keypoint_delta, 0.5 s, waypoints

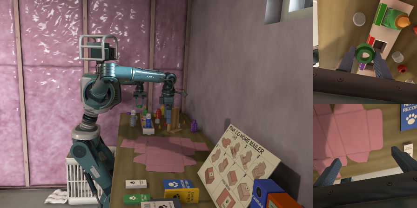R 69 343 1271, 0 100 0, 6 0 -100, 110. L -128 462 2098, 0 100 -1, 99 0 16, 39. Base. Camera 1424, 1 21 98, 100 -4 0

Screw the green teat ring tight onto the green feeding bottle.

R500500500 L541475573470500530528500470 B500500500
